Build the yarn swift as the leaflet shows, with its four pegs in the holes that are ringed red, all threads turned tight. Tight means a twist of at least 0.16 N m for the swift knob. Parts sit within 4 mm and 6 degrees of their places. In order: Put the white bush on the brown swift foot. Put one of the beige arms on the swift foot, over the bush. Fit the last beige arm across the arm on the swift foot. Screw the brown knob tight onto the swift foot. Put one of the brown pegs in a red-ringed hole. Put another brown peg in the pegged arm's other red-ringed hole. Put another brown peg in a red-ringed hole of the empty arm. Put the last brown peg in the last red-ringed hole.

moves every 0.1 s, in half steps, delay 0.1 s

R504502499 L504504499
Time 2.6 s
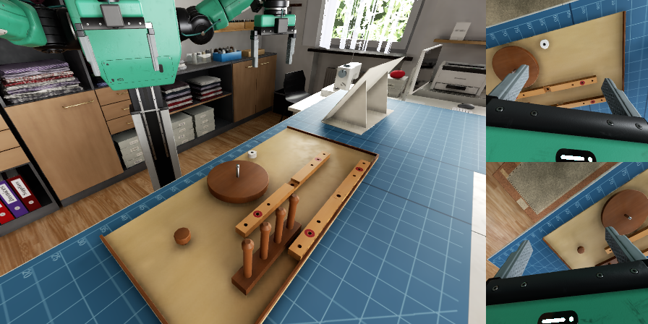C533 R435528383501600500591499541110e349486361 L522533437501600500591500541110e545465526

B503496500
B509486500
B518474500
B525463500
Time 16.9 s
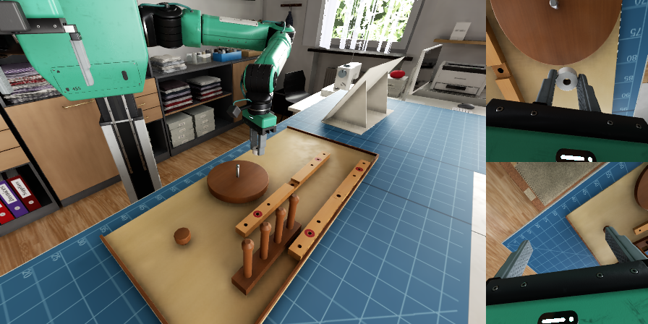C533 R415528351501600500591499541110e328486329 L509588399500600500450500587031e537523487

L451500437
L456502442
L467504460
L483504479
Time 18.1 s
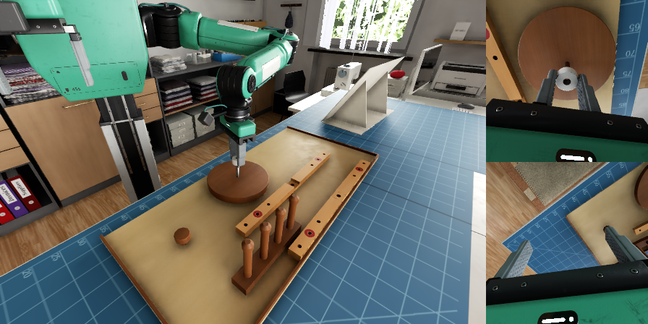C533 R415528350501600500591499541110e329486329 L495588383500600500450500586031e536528467

L503538497
L502538499
L502538499
L505534497
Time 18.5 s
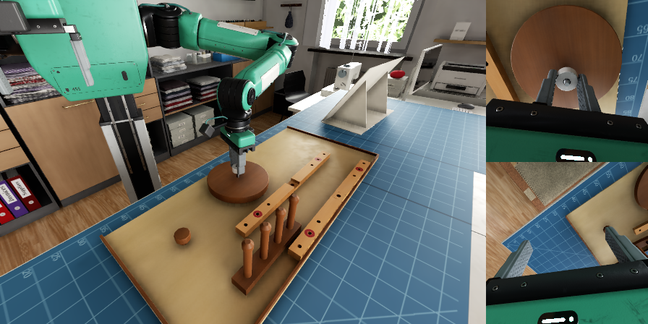C533 R415528351501600500591499541110e329486329 L495595383500600500450500586031e535530466

L504528499
L502520499
L502512499
L502506499
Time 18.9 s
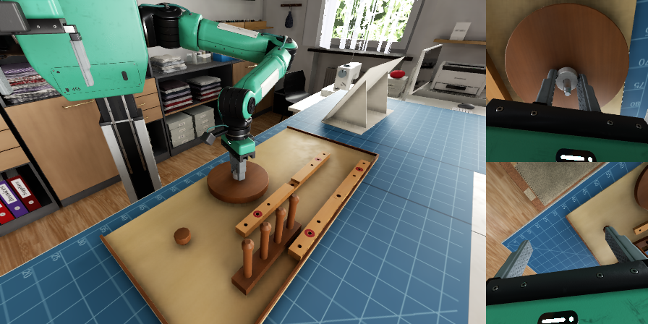C533 R415528350501600500591499541110e329486329 L495600383500600500450500586031e535532466

hold
hold
L502506499500500500515
hold
L502504499
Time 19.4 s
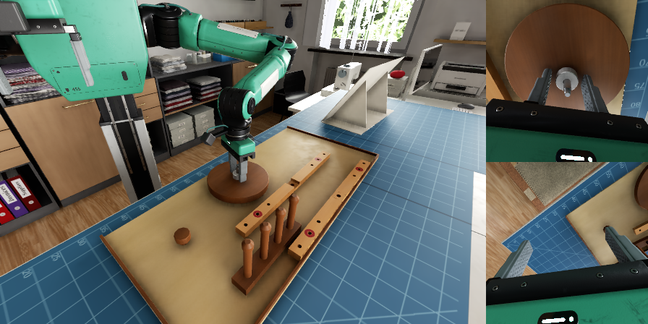C533 R415528350501600500591499541110e329486329 L495600383500600500450500586046e535532466

hold
L502496499
L502484499
L502466499
L504446499
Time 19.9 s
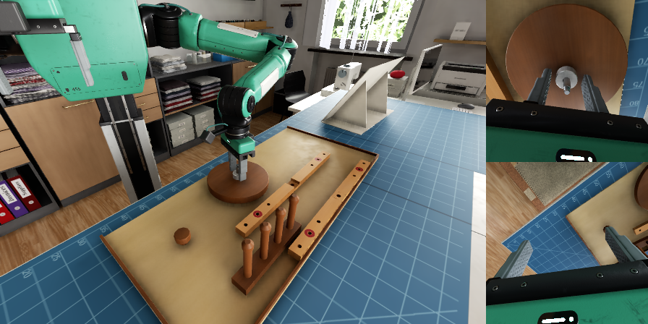C533 R415528350501600500591499541110e329486329 L495598383500600500450500586046e535532466

L504448499500500500510
L502470499
L511492497502498501500
L528500497502494501500
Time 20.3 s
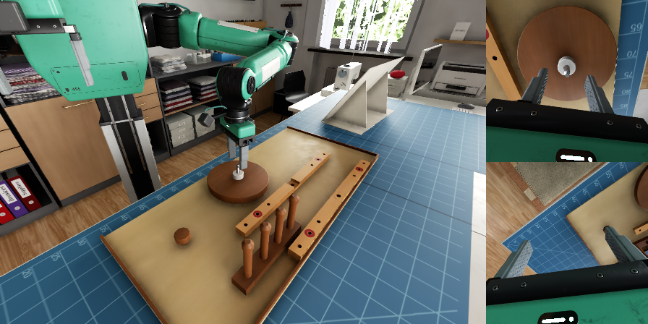C533 R415528351501600500591499541110e329486329 L495588383500600499450501586056e536528467

L550508499500490500500
L573516499499486502500e504486522
L589522500499484502500
L594526499500482500500
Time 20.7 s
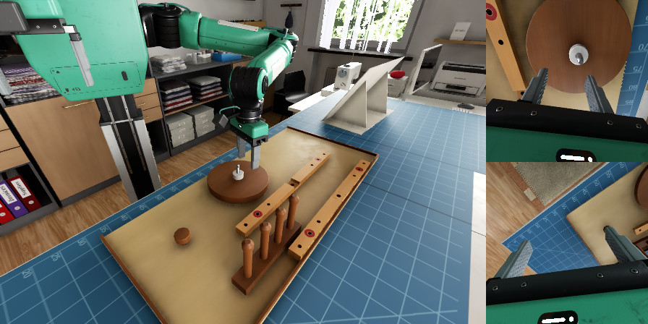C533 R415528350501600500591499541110e329486329 L505589383500600500444500583056e536527470

L593528501500482500500
L594528499500482500500
L593528501501482498500
L589526500501482498500
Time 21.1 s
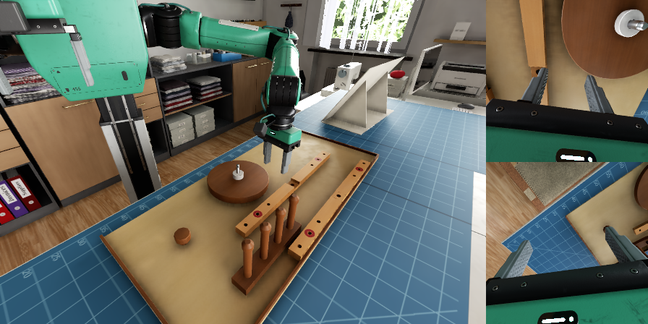C533 R415528350501600500591499541110e328486329 L525594383499600500433500574056e537527474

L571522499500486500500
L546518500500492500500
L523512500500496500500
L509506498
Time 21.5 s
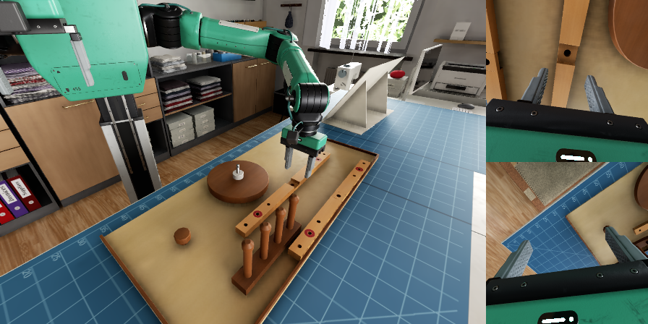C533 R415528350501600500591499541110e328486329 L540598384500600500426500567056e536528474

hold
hold
hold
L502514499
L502526499
